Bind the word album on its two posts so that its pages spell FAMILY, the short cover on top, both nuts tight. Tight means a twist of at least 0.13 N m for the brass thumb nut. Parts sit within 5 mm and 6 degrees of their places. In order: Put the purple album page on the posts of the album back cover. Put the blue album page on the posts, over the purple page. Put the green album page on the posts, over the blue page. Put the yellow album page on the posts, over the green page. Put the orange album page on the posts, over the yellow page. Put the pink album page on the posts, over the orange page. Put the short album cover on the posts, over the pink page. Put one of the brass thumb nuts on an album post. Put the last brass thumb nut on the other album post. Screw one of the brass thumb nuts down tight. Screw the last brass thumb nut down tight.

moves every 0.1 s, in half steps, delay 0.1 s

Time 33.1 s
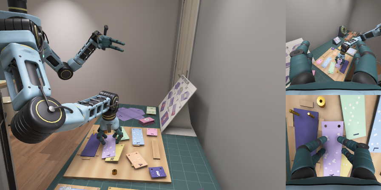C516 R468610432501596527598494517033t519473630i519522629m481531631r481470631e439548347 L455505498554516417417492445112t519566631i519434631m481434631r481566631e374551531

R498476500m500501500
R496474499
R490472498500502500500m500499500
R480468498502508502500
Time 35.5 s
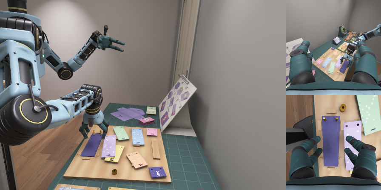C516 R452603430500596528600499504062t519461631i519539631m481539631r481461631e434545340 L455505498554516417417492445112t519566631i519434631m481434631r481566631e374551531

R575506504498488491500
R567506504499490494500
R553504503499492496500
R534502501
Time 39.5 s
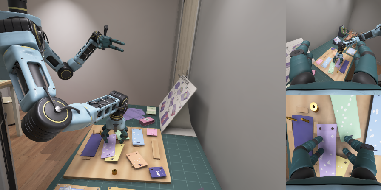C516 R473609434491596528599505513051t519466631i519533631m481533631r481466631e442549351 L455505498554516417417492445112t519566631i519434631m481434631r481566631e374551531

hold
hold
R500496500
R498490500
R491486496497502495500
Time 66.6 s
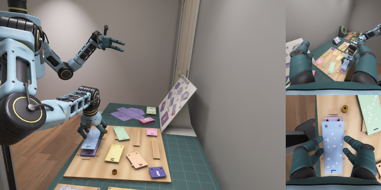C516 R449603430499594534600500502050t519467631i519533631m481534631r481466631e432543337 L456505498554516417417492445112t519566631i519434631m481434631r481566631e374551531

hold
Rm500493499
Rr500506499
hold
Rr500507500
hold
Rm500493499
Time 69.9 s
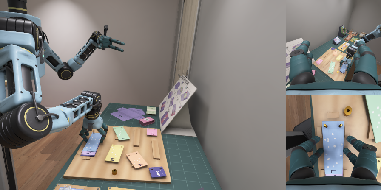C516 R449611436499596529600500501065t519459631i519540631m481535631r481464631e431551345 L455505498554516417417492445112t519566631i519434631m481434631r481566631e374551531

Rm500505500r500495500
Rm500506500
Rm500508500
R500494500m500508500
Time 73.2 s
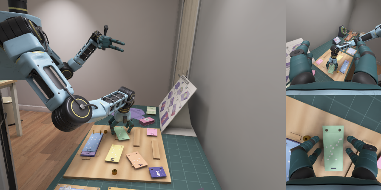C516 R476610459488595530593500537067t519458631i519541631m481542631r481459631e448555374 L455505498554516417417492445112t519566631i519434631m481434631r481566631e374551531

hold
hold
Rt500505500i500495500m500495500r500505500
hold
Rt500505500i500495500
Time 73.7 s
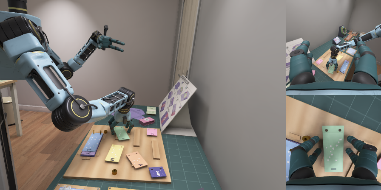C516 R476611459488595530593500537065t519459631i519541631m481542631r481459631e448555375 L455505498554516417417492445112t519566631i519434631m481434631r481566631e374551531

Rt500505500i500495500m500495500r500505500
Rm500495500r500505500
Rt500501500i500499500m500498500r500502500
Rt500507499i500488498m500486499r500514499
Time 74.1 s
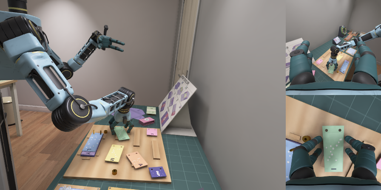C516 R476611459488595530593500537052t519466631i519534631m481541631r481460631e448555375 L455505498554516417417492445112t519566631i519434631m481434631r481566631e374551531

Rt500516497i500476495m500473496r500527496
Rt500522494i500467490m500464491r500536491
Rt500494501i500508502m500499501r500501501
Ri500519504
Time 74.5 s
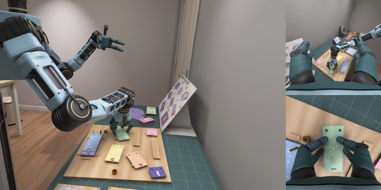C516 R476611459488595530593500537011t519483627i519511626m481533631r481467631e448555375 L455505498554516417417492445112t519566631i519434631m481434631r481566631e374551531

hold
Ri500511501r500501500
Rm500498500
R498496500
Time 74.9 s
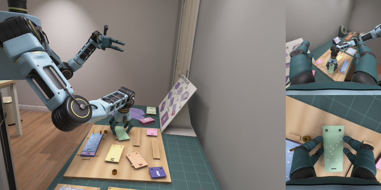C516 R476611459488595530593500537050t519467631i519533631m481534631r481466631e448555375 L455505498554516417417492445112t519566631i519434631m481434631r481566631e374551531

R498482498r500502500
R495464495500504500500
R487446487500510500500m500497500
R469446473500518500500r500503500
R446458449500526500500e480492432
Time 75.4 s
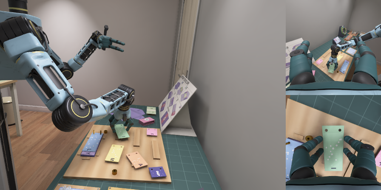C516 R476606459489595530594500535050t519467631i519533631m481535631r481465631e449554373 L456505498554516417417492445112t519566631i519434631m481434631r481566631e374551531

R425474430500530500500m500496499r500504499
R410490415500532500500
R407500412500532502500r500504499
R409506412500530502500
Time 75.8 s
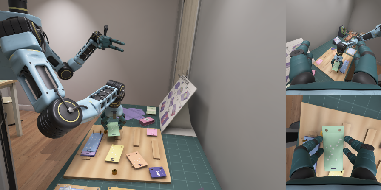C516 R466601449494595532598499520050t519467631i519533631m481534631r481465631e444553360 L455505498554516417417492445112t519566631i519434631m481434631r481566631e374551531

R418508425500526502500r500505500
R432510438500520502500
R450510456500514502500m500495500
R469508473
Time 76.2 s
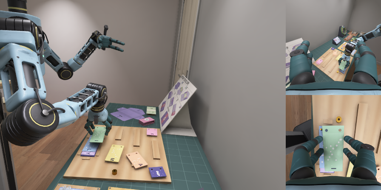C516 R453602436499595532600500505050t519467631i519533631m481535631r481466631e435548344 L455505498554516417417492445112t519566631i519434631m481434631r481566631e374551531

R483504486
Rr500505499
Rm500495499r500506499
hold
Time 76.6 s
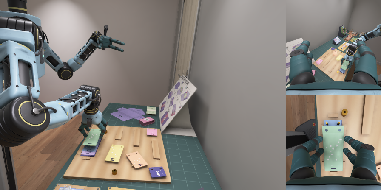C516 R449603433499595532600500501050t519467631i519533631m481534631r481466631e433546341 L456505498554516417417492445112t519566631i519434631m481434631r481566631e374551531

Rm500494499
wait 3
R498502510r500506500
R498504520m500493499
R498506528
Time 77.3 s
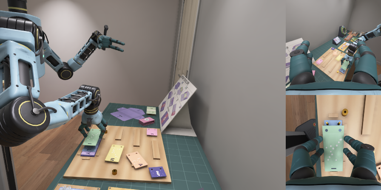C516 R449603433499595532600500502050t519467631i519533631m481534631r481466631e433547341 L455505498554516417417492445112t519566631i519434631m481434631r481566631e374551531

R498506528r500507499
R498506520
R497506512
R499508504
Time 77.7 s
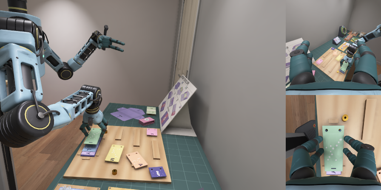C516 R449604437499595532600500502050t519467631i519533631m481534631r481466631e433550345 L456505498554516417417492445112t519566631i519434631m481434631r481566631e374551531

R498510502m500493500
R498512500
R498514500m500492499
R498518500m500492499r500507499
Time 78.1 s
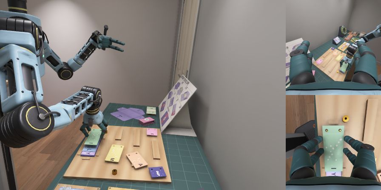C516 R449606438499595532600500502050t519467631i519533631m481534631r481466631e432551346 L455505498554516417417492445112t519566631i519434631m481434631r481566631e374551531

R498520500
R498520498m500492499r500508499
R498516498
R498510500
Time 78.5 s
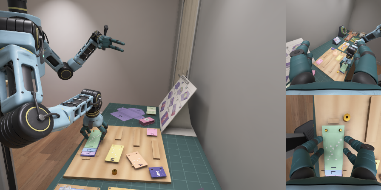C516 R449609438499595532600500502050t519467631i519533631m481534631r481466631e432552346 L455505498554516417417492445112t519566631i519434631m481434631r481566631e374551531

hold
hold
Rm500491499
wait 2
Rt500492500i500508500m500500499r500499500
Rm500502500r500498500
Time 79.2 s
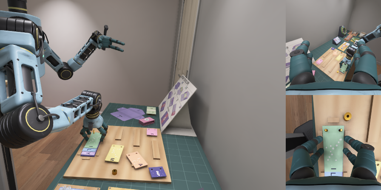C516 R449610438499595532600500502051t519467631i519534631m481534631r481466631e431552346 L455505498554516417417492445112t519566631i519434631m481434631r481566631e374551531

Rt500493500m500503500r500497500
Rm500504500r500496500
Rm500505500r500495500
Rm500505500
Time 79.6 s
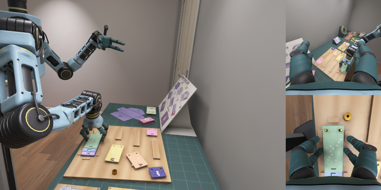C516 R449610438499595532600500502066t519459631i519541631m481537631r481462631e431552346 L455505498554516417417492445112t519566631i519434631m481434631r481566631e374551531

R498492500r500497500
R498480498
R503462495500502500500
R510448490500504500500
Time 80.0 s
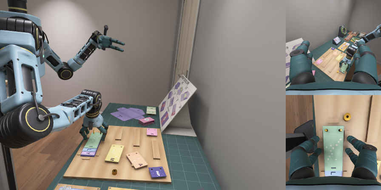C516 R449609438499595532600500502066t519458631i519541631m481541631r481459631e431552346 L455505498554516417417492445112t519566631i519434631m481434631r481566631e374551531

R527446477500506500500
R550456460500510500500
R571474440500512500500
R585490429500512500500
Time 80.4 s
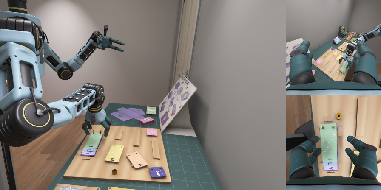C516 R454601434500595532600500498066t519458631i519541631m481541631r481459631e434548343 L455505498554516417417492445112t519566631i519434631m481434631r481566631e374551531

R590502424500512498500
R588512427498512498500
R578516435498510498500
R563518448498508500500
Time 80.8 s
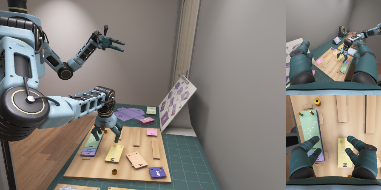C516 R469601422503595532600500491066t519458631i519541631m481541631r481459631e436539336 L456505498554516417417492445112t519566631i519434631m481434631r481566631e374551531

R545516463500506500500
R526514477
R513508487
hold
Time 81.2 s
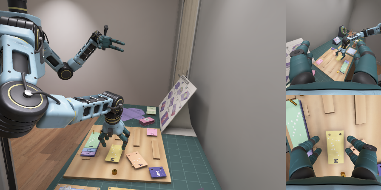C516 R477604416503595532599501488066t519458631i519541631m481541631r481459631e437536334 L456505498554516417417492445112t519566631i519434631m481434631r481566631e374551531

hold
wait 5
R498502502500498500500
R498506502500496500500
R498514502500494498500
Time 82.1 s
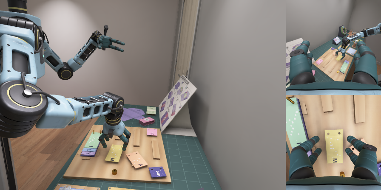C516 R477605416504595532599500488066t519458631i519541631m481541631r481459631e437536334 L456505498554516417417492445112t519566631i519434631m481434631r481566631e374551531

R498520502500494498500
R498526502
R496526501
R496522499
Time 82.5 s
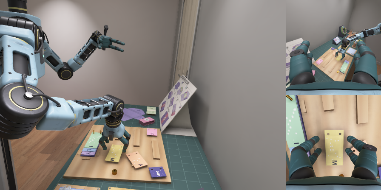C516 R477608416503595532600500491066t519458631i519541631m481541631r481459631e436537335 L456505498554516417417492445112t519566631i519434631m481434631r481566631e374551531

R498516500498500500500
hold
hold
hold
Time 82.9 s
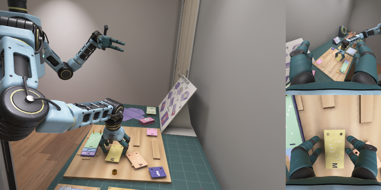C516 R477611416503595532600500491066t519458631i519541631m481541631r481459631e436539336 L456505498554516417417492445112t519566631i519434631m481434631r481566631e374551531

Rt500505500i500495500m500495500r500505500
hold
Rt500505500i500495500m500495500
Rt500505500i500495500m500495500r500505500
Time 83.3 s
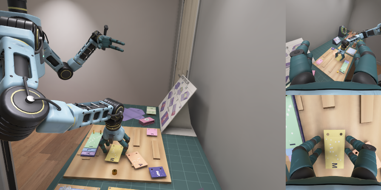C516 R477611416503595531600500491059t519462631i519538631m481539631r481460631e436539336 L455505498554516417417492445112t519566631i519434631m481434631r481566631e374551531

Rm500495500r500505500
hold
Rt500503500i500496500m500495500r500505500
Rt500508498i500488498m500487498r500513498
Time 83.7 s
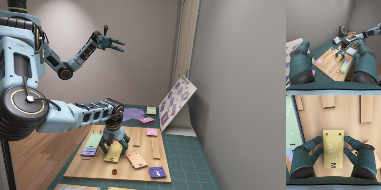C516 R477611416503595531600500491051t519467631i519534631m481536631r481462631e436539336 L455505498554516417417492445112t519566631i519434631m481434631r481566631e374551531

R498500500t500512497i500481496m500480496r500521497
R498488500t500497500i500503500m500499500r500503500
R496474501m500501500r500503500
R486454507500496500500
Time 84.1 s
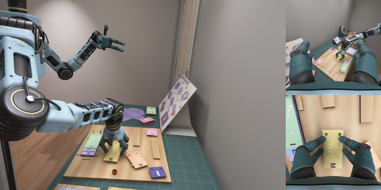C516 R477610416503595531600500491037t519472630i519525630m481533631r481465631e436539336 L456505498554516417417492445112t519566631i519434631m481434631r481566631e374551531

R471444518500494500500r500504500
R442452539500492500500
R413468561500490500500m500498500r500504500
R392486575502488500500
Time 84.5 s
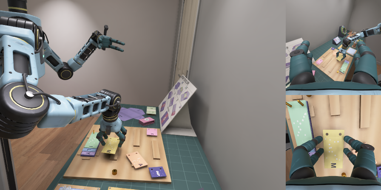C516 R471602420502595531600500494050t519466631i519533631m481535631r481466631e437537335 L456505498554516417417492445112t519566631i519434631m481434631r481566631e374551531

R388498580502488500500m500497500
R401506570502490500500
R422508557m500496500
R447506536500496500500r500504500
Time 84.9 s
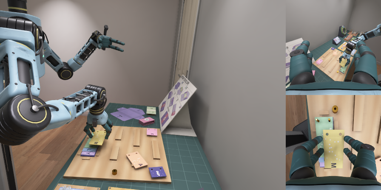C516 R454602432500595532600499500051t519466631i519533631m481536631r481466631e434545340 L455505498554516417417492445112t519566631i519434631m481434631r481566631e374551531

R469504520m500495500
R484502509
Rm500495500
Rm500495500
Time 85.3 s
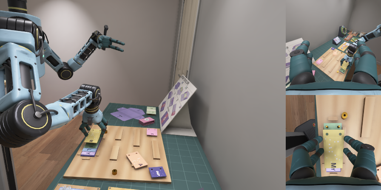C516 R449603435500595531600499501051t519466631i519533631m481535631r481466631e432549343 L455505498554516417417492445112t519566631i519434631m481434631r481566631e374551531

Rm500494500
hold
hold
Rm500494499r500505499
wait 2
R498500510r500506499
R498502520500498500500
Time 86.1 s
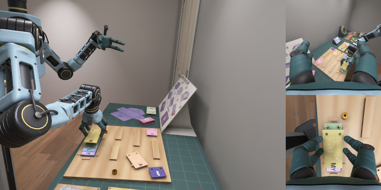C516 R449603435500595531600500502051t519466631i519533631m481534631r481465631e432549343 L455505498554516417417492445112t519566631i519434631m481434631r481566631e374551531

R498504526
R498506526m500494499r500507499
R498506520500498500500
R499506512
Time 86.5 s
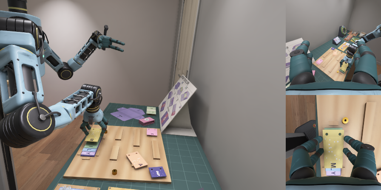C516 R449604439499595531600500502051t519466631i519533631m481534631r481466631e432552347 L456505498554516417417492445112t519566631i519434631m481434631r481566631e374551531

R499506506
R498508502
R498514500
R498522498m500493498
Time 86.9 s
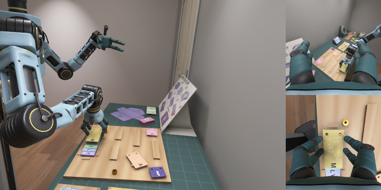C516 R449605441499595531600500503051t519466631i519533631m481534631r481466631e432553349 L455505498554516417417492445112t519566631i519434631m481434631r481566631e374551531

R498524498r500507499
R498522500
R498514500m500493499
R498508500r500508499
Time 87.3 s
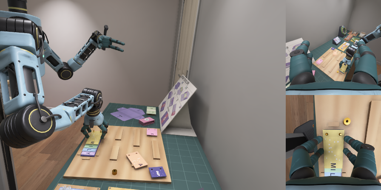C516 R449609440499595531600500503051t519466631i519533631m481534630r481466631e431554349 L455505498554516417417492445112t519566631i519434631m481434631r481566631e374551531

hold
hold
Rm500492500
hold
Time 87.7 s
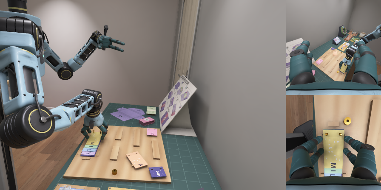C516 R449610440499595531600500503051t519466631i519533631m481534630r481466631e431554349 L455505498554516417417492445112t519566631i519434631m481434631r481566631e374551531

Rt500492500i500508500m500501501r500499500
Rm500503500r500497500
Ri500507500m500504500r500496500
Rm500504500r500496500
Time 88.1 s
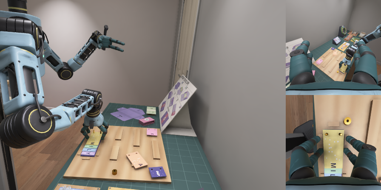C516 R449610440499595531600500503063t519460631i519539631m481536631r481464631e431554349 L455505498554516417417492445112t519566631i519434631m481434631r481566631e374551531

Rm500505500r500495500
hold
R498492500
R498480500
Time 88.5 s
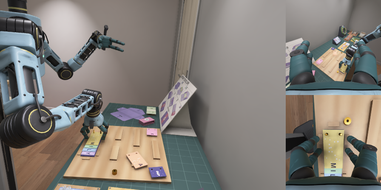C516 R449610440499595531600500503066t519459631i519541631m481541631r481460631e431554349 L455505498554516417417492445112t519566631i519434631m481434631r481566631e374551531

R503464495500498500500r500499500
R512452490500492500500
R532450476500484500500
R556460459502478500500
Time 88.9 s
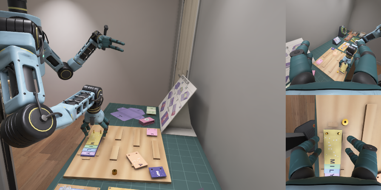C516 R450604440499595532600500505066t519459631i519541631m481541631r481459631e432553348 L455505498554516417417492445112t519566631i519434631m481434631r481566631e374551531

R582474442502474500500
R599488432502472500500
R606494425502472500500
R611496424502472498500
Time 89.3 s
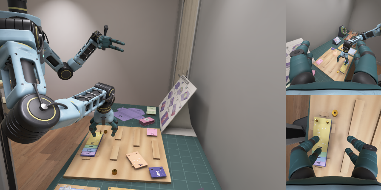C516 R463600431493595532598500520066t519459631i519541631m481541631r481459631e438545343 L456505498554516417417492445112t519566631i519434631m481434631r481566631e374551531

R611498424502472498500
R611502422500472498500
R608506425500472500500
R602512428500474500500
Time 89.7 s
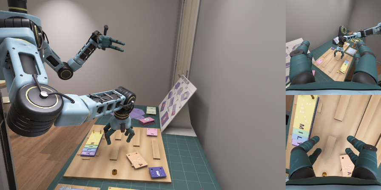C516 R481600419488594531594500535066t519459631i519541631m481541631r481459631e443538340 L456505498554516417417492445112t519566631i519434631m481434631r481566631e374551531

R587516437500478500500
R570518450500482500500
R548518466500488498500
R529514480
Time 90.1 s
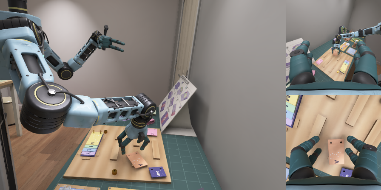C516 R496603409484594530589501546066t519459631i519541631m481541631r481459631e447538343 L456505498554516417417492445112t519566631i519434631m481434631r481566631e374551531

R513508488
hold
R500500498
hold
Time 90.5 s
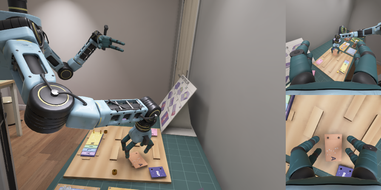C516 R499604407484594530588500548066t519459631i519541631m481541631r481459631e448538344 L456505498554516417417492445112t519566631i519434631m481434631r481566631e374551531

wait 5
R496508499
R496520499
R496530499
R498532502
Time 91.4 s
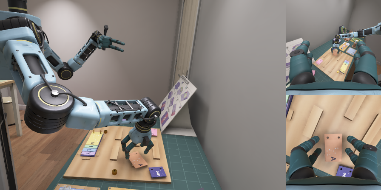C516 R499605407484594530588500548066t519459631i519541631m481541631r481459631e447539345 L456505498554516417417492445112t519566631i519434631m481434631r481566631e374551531

R498526500
R498518502
hold
hold
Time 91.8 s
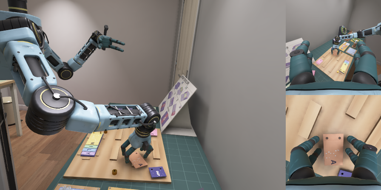C516 R499610407484594530588500548066t519459631i519541631m481541631r481459631e447541346 L456505498554516417417492445112t519566631i519434631m481434631r481566631e374551531

hold
hold
Rt500505500i500495500m500495500r500505500
hold
Rt500505500i500495500
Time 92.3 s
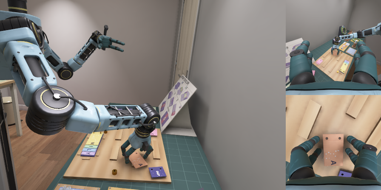C516 R499611407484594530588500548062t519461631i519539631m481541631r481459631e447541346 L455505498554516417417492445112t519566631i519434631m481434631r481566631e374551531

Rt500505500i500495500m500495500r500505500
Rm500495500r500505500
Rt500502500m500495500r500505500
Rt500503500i500495500m500495500r500506500
Rt500509499i500486498m500485498r500515499
